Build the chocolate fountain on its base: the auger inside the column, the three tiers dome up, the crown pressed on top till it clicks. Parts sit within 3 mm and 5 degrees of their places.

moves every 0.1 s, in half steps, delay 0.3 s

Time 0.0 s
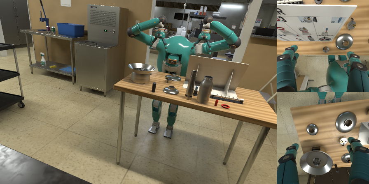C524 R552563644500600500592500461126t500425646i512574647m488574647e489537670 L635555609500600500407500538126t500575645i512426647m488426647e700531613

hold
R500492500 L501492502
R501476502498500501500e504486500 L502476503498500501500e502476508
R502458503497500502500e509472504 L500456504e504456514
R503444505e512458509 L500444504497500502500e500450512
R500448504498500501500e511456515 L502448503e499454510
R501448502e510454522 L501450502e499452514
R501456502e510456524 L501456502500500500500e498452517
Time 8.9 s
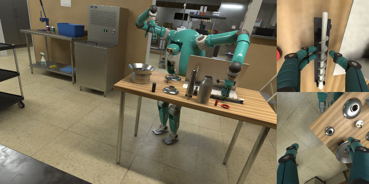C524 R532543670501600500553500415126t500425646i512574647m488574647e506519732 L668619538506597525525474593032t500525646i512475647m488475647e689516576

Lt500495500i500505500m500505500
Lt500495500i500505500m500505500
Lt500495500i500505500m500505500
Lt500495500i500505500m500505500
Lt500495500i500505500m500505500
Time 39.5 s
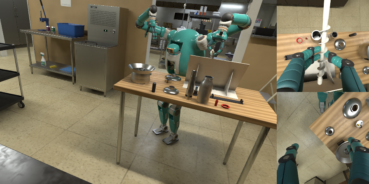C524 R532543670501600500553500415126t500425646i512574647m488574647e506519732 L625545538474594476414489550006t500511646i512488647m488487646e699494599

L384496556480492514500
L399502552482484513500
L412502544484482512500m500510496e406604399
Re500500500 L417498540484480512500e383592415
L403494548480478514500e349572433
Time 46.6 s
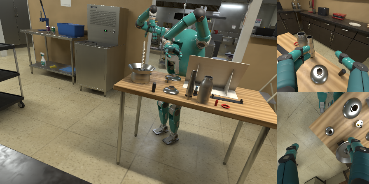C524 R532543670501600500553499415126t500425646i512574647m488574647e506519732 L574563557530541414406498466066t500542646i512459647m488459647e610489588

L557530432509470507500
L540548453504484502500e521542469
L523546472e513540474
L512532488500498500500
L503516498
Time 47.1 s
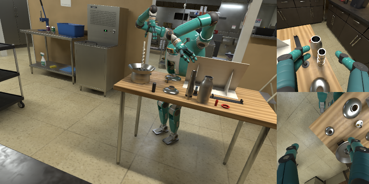C524 R532543670501600500553499415126t500425646i512574647m488574647e506519732 L597564532559557443431500428066t500542646i512459647m488459647e628497574

hold
hold
hold
L502514499500502500500t500495500i500505500m500505500
L504526500
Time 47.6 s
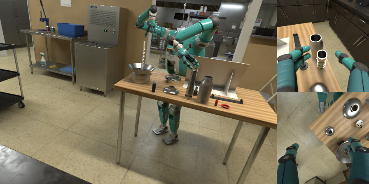C524 R532543670501600500553499415126t500425646i512574647m488574647e506519732 L599570530560558445432500426066t500542646i512459647m488459647e629500573

L506534499t500495500i500505500m500505500
L505534497t500495500i500505500m500505500
L504532495t500495500i500505500m500505500
L502526496t500495500i500505500m500505500
L502516499t500495500i500505500m500505500
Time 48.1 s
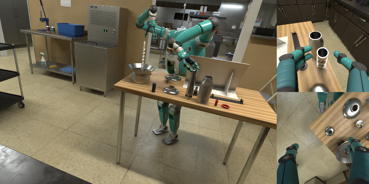C524 R532543670501600500553500415126t500425646i512574647m488574647e506519732 L600575529560557444432500427057t500537646i512463647m488463647e628502572

Lt500495500i500505500m500505500
Lt500495500i500505500m500506500
Lt500494500i500505500m500506500
Lt500494500i500505500m500506500
Lt500494500i500505500m500506500
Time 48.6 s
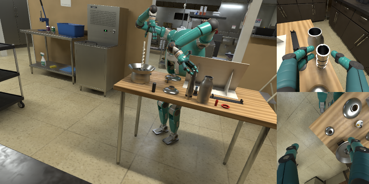C524 R532543670501600500553500415126t500425646i512574647m488574647e506519732 L601580529560557444432500427042t500530646i512470647m488470647e627504571

Lt500494500i500505500m500506500
Lt500499500i500505500m500501500
Lt500495498i500503499m500504499
Lt500485494i500510496m500511496
L500496500t500477490i500516494m500517494
L500478500t500475490i500518494m500519493
L498456501500502500500t500476490
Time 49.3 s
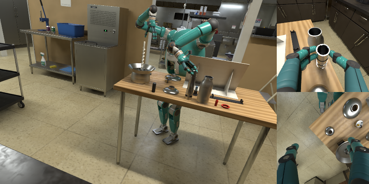C524 R532543670501600500553499415126t500425646i512574647m488574647e506519732 L601580529560558444432500427030t500524646i512477647m488477647e627504571

L496438505500506500500i500518494
L491426512500512500500t500478490
L477412525499526498500
L466402536499540498500
L460394542500548500500
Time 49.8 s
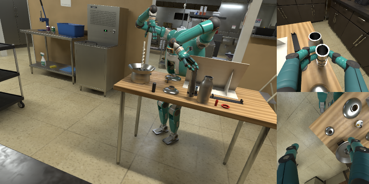C524 R532543670501600500553500415126t500425646i512574647m488574647e506519732 L600572529558558443430500428026t500521645i512477647m488478646e631501572

L458390543500552500500
L456388544499552498500
L455388545497554499500
L455388545498554501500e547472521
L455388545500554500500e543474521
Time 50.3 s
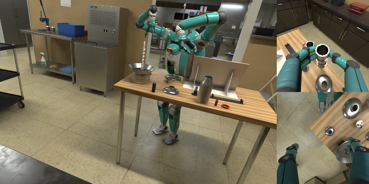C524 R532543670501600500553499415126t500425646i512574647m488574647e506519732 L590545538533558426409500459026t500521645i512477647m488478646e643489576

L445400553499554498500
L434414562500556500500e508490509
L421432571500556500500e492492507
L416444575498554501500e484488509
L414448578498554501500e480482514
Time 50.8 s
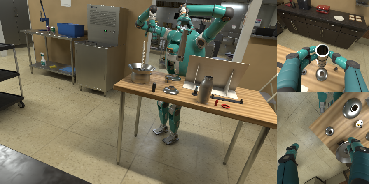C524 R532543670501600500553500415126t500425646i512574647m488574647e506519732 L576515550493557418400500508026t500521645i512477647m488478646e653482582

L414452578500554500500e479482515
L411458578500556500500e475486512
L408466577500556500500e467490510
L408474580498556501500e465494507
L408488580500556500500e458500504
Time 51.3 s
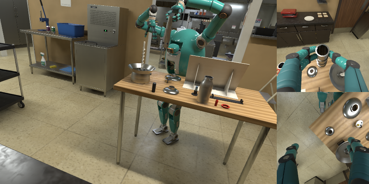C524 R532543670501600500553500415126t500425646i512574647m488574647e506519732 L553499571454557432417500556026t500521645i512477647m488478646e649478585

L413492574501552502500e457504502
L421498563501546502500e456508500
L445504544501532502500
L469516525500518500500
L487512510501508502500t500478491i500519493
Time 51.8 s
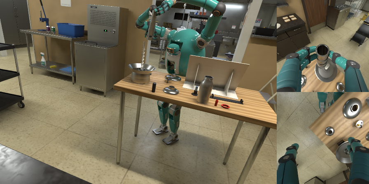C524 R532544670501600500553500415126t500425646i512574647m488574647e506519732 L527494593427558464456501590026t500521645i512477647m488478646e638477587

hold
L502500499
hold
hold
L502500499500500496500
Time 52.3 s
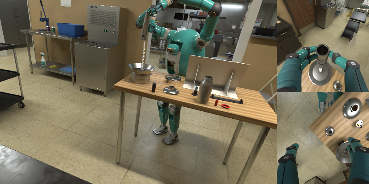C524 R532543670501600500553500415126t500425646i512574647m488574647e506519732 L519496599421557477471500596026t500521645i512477647m488478646e633478587

L501502497500500493500
L501502497501500490500
L501508497501500490500
L501524497501500495500
L500546500501500497500
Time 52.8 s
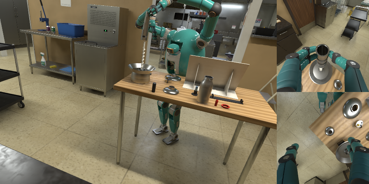C524 R532543670501600500553500415126t500425646i512574647m488574647e506519732 L519496599423559477471500596026t500521645i512477647m488478646e632478587

L502554499
L502552499
L500548500
L500544500e501506495
L500546500e501506495
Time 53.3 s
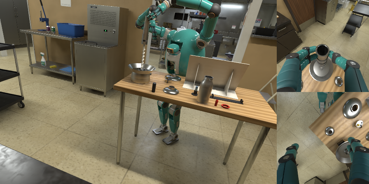C524 R532543670501600500553499415126t500425646i512574647m488574647e506519732 L519506599426564477471501596026t500521645i512477646m488478646e631481585

L500548500e500508493
L500574496i500520493m500515495
L497586495i500522492m500511497
L497572499t500491497i500509498m500508498
L501572502t500511508i500492506m500494505
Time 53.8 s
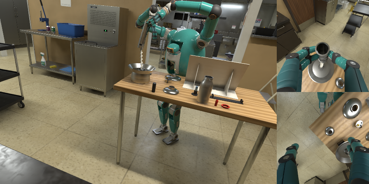C524 R532544670501600500553499415126t500425646i512574647m488574647e506519732 L520518599426563477471501596006t500510641i512485644m488489643e631484583

L503574501t500509508i500494506m500496505e487520489
L500574500t500507506i500497504m500498504e485520490
L499572498t500499502i500502501m500502501e485520490
L499566498t500496500i500505500m500505500
L500552500502500499500t500496500i500505500m500505500
